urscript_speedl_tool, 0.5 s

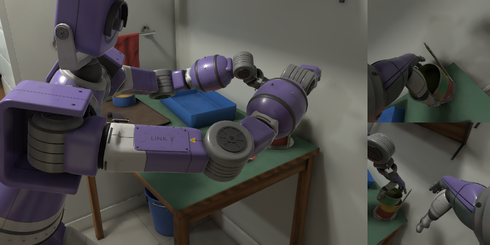R 341 396 1013, 27 82 50, 39 -57 72, 96, tips 15 -12 123, 21 106 124, 4 106 125, -13 107 122. L 302 532 1212, 11 99 6, -85 13 -52, 96, tips 15 7 123, 24 -130 110, 2 -108 126, -15 -104 121. Base. Camera 1461, -1 43 90, 100 2 0

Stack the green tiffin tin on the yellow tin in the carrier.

speedl(in_tool([0.000, 0.000, 0.000, 0.00, 0.00, 0.00]), a=5) # right
rq_move(0) # right
set_thumb([0.000, 0.000, 0.000]) # right
set_index([0.000, 0.000, 0.000]) # right
set_middle([0.000, 0.000, 0.000]) # right
set_ring([0.000, 0.000, 0.000]) # right
speedl(in_tool([-0.004, -0.063, 0.017, -0.04, 0.04, -0.01]), a=5) # left
rq_move(0) # left
set_thumb([0.000, 0.000, 0.000]) # left
set_index([0.000, 0.000, 0.000]) # left
set_middle([0.000, 0.000, 0.000]) # left
set_ring([0.000, 0.000, 0.000]) # left
set_base([0.000, 0.000, 0.000])
